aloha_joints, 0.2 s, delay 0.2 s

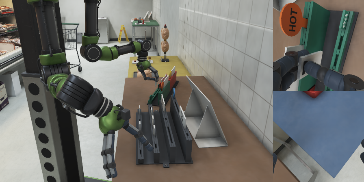R joints 47 1 104 49 -88 63, 493 -502 213, 51 -27 -81, -46 -89 0, 126, tips 0 -75 146, 12 74 147, -12 74 147. L joints 45 -14 111 0 -105 -47, 353 400 121, 56 -10 -82, -83 -4 -56, 0, tips 0 -11 133, 12 -23 149, -12 -23 149. Torso joints 838. Base. Camera 666 -1011 622, -27 89 -37, 96 28 -2
[0.789, -0.243, 1.929, 0.005, -1.833, -0.815, 0.00, 0.000, -0.011, 0.133, 0.012, -0.023, 0.149, -0.012, -0.023, 0.149, 0.820, 0.025, 1.815, 0.853, -1.537, 1.107, 1.00, 0.000, -0.075, 0.146, 0.012, 0.074, 0.147, -0.012, 0.074, 0.147, 0.838, 0.000, 0.000, 0.000]

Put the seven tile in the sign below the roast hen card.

[0.951, -0.090, 1.648, -0.033, -1.699, -1.009, 0.00, 0.000, -0.015, 0.130, 0.012, -0.015, 0.147, -0.012, -0.015, 0.147, 0.821, 0.024, 1.815, 0.853, -1.538, 1.106, 1.00, 0.000, -0.075, 0.146, 0.012, 0.074, 0.147, -0.012, 0.074, 0.147, 0.838, 0.000, 0.000, 0.000]
